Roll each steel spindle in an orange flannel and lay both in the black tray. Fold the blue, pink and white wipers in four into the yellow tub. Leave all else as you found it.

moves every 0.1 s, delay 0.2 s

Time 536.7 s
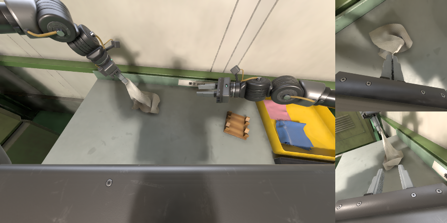C558 R535597344411535530532500595035e647556287 L447597361534593512559489420002e379517312 E500558

L504471493496483502500
L504471493496483501500
L504472493495482501500
L504472493495482500500
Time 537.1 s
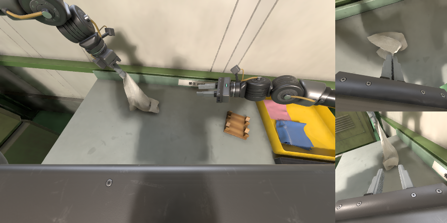C558 R535596344411535530532500595035e647556287 L449585358529595514577485438002e381509310 E500558

L505472492495482499500
L505474492494483498500e506483493
L506474492493484497500e506481492
L507475493493484495500e504485492
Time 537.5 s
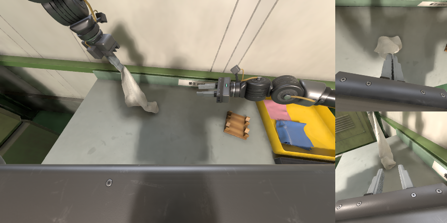C558 R535596344411535530532500595035e647556287 L450573355525596514591482462002e383502307 E500558

L508476493493484494500
L507478493493486494500
L504485495495491496500
L502495498
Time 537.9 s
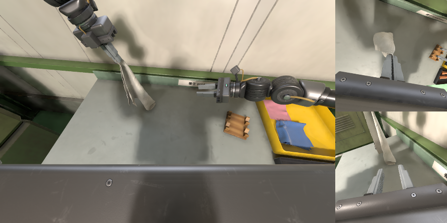C558 R535597344411535530532500595035e647556288 L453563352528595511595473486002e385496304 E500558

hold
hold
hold
hold
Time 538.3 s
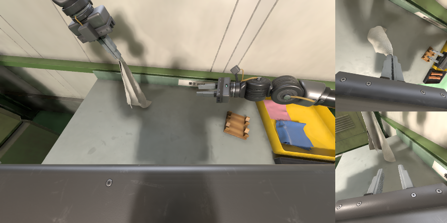C558 R535596344411535530532500595035e647556287 L455559351531595509595470495002e385496303 E500558

hold
hold
hold
L500498500500499499500
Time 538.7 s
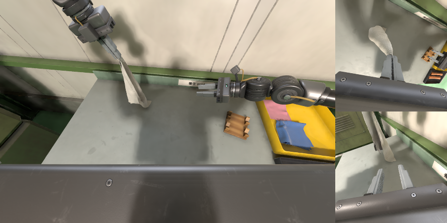C558 R535596344411535530532500595035e647556287 L455559351531595509595470495002e385496303 E500558

L503490497497493497500
L507481494494488495500
L509476492493485494500
L509475492493484493500
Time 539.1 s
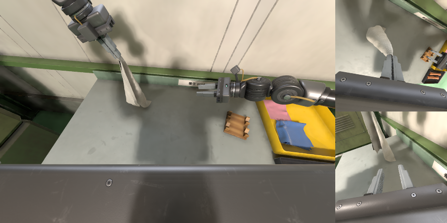C558 R535597344411535530532500595035e647556287 L455558350532594509595468499002e385495303 E500558

L508475493493484493500
L508476493493485493500
L508476493493485493500
L508476493493484493500
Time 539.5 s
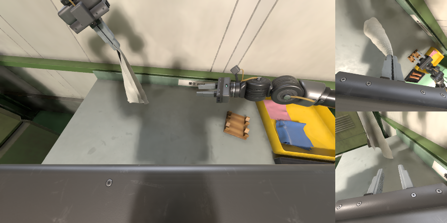C558 R535596344411535530532500595035e647556287 L459548347539592508589460523002e384494301 E500558

L509476493492485493500
L509477493492485493500
L509479494491485494500e500496496
L510481494490486494500e501496497
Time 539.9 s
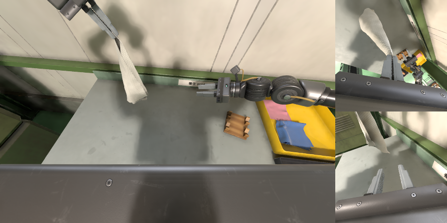C558 R535596344411535530532500595035e647556287 L462538344546588508577456546002e383493299 E500558

L512483495489487494500
L512486495488487495500
L512489495487488495500
L512490495487488495500
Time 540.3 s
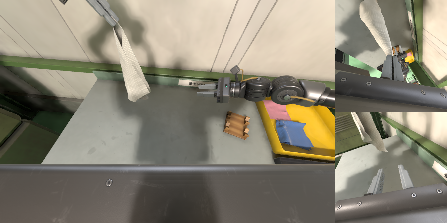C558 R535596344411535530532500595035e647556288 L466529342553585505562458566002e383492299 E500558

L512491496487488495500
L512490496487489495500
L513489495487489495500
L513490495487489495500
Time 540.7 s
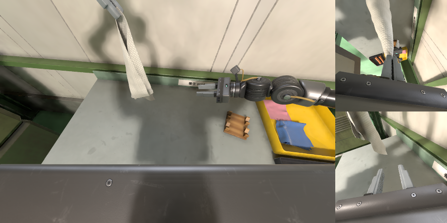C558 R535596344411535530532500595035e647556287 L471525340558582500546468583002e385493301 E500558

L512490496486488495500
L512490496486488495500
L511491496488489495500
L510492497490491496500
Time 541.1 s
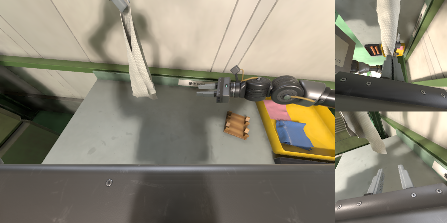C558 R535596344411535530532500595035e647556287 L477521338564577494529483594002e387495304 E500558

L508493497491493497500
L506495498493495498500
L503497499
L501499499499499499500
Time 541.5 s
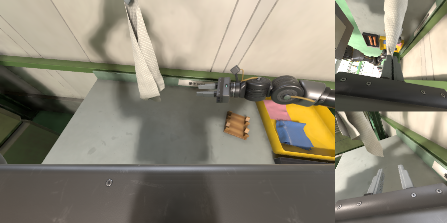C558 R535596344411535530532500595035e647556287 L481517337569572492515497599002e387498307 E500558

hold
hold
hold
hold
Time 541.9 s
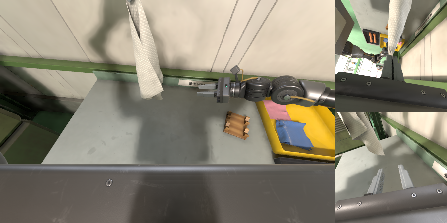C558 R535596344411535530532500595035e647556287 L482517336570571491513500599002e387499308 E500558

hold
hold
hold
hold
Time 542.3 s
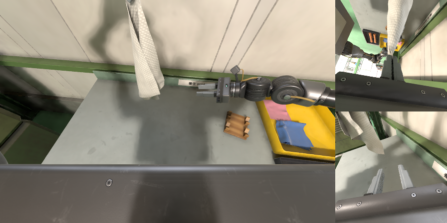C558 R535597344411535530532500595035e647556287 L482517336570571491513500599002e387499308 E500558

hold
hold
hold
hold
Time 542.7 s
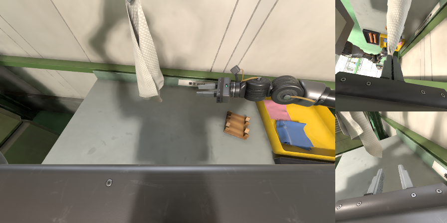C558 R535596344411535530532500595035e647556287 L482517336570571491513500599002e387499308 E500558

hold
hold
hold
hold
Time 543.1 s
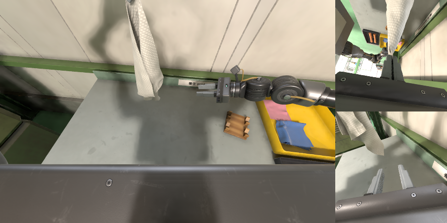C558 R535596344411535530532500595035e647556287 L482517336570571491513500599002e387499308 E500558

hold
hold
hold
hold
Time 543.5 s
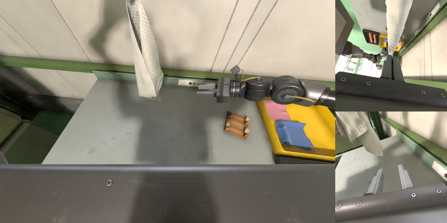C558 R535596344411535530532500595035e647556287 L482517336570571491513500599002e387499308 E500558

hold
hold
hold
hold
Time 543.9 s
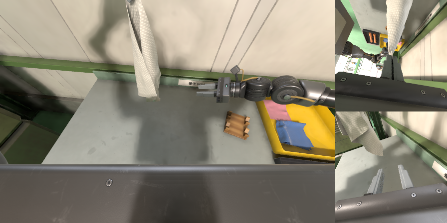C558 R535596344411535530532500595035e647556287 L482517336570571491513500599002e387499308 E500558

hold
hold
hold
hold
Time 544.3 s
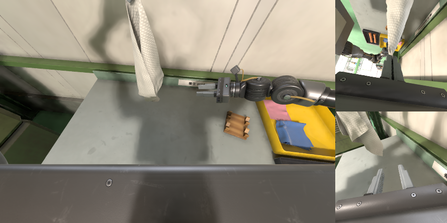C558 R535596344411535530532500595035e647556287 L482517336570571491513500599002e387499308 E500558

hold
hold
hold
hold
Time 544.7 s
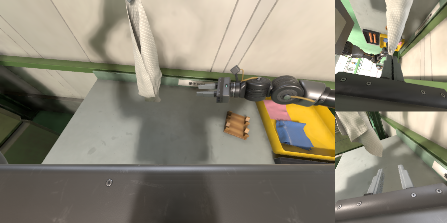C558 R535596344411535530532500595035e647556287 L482517336570571491513500599002e387499308 E500558

hold
hold
hold
hold
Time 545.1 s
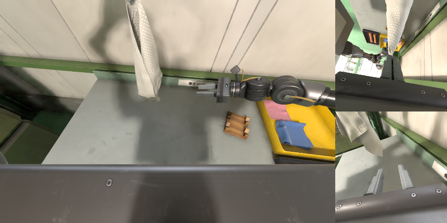C558 R535596344411535530532500595035e647556287 L482517336570571491513500599002e387499308 E500558

hold
hold
hold
hold
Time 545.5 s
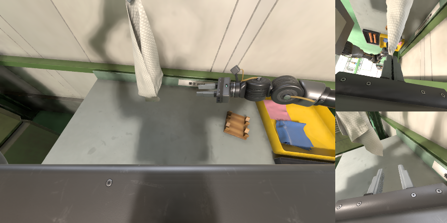C558 R535596344411535530532500595035e647556287 L482517336570571491513500599002e387499308 E500558

hold
hold
R495497495501500503500
R490494489502500505500
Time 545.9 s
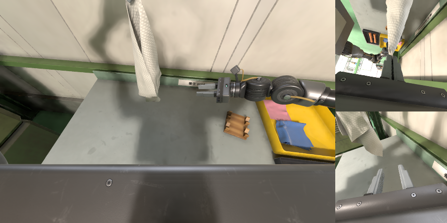C558 R535596344411535530532500595035e647556287 L482517336570571491513500599002e387499308 E500558

R484490483503500508500
R480488480503500510500
R478487478503500510500
R478486478504499510497
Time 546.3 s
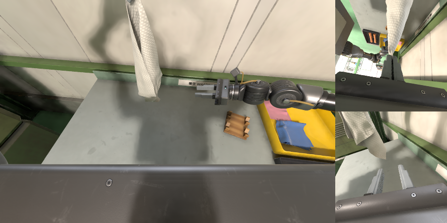C558 R531594340409528530532500595035e647559287 L482517336570571491513500599002e387499308 E500558

R479486478504499511500e495515504
R479487477504500511500e493517506
R479487477504500511500
R479487478503499511500
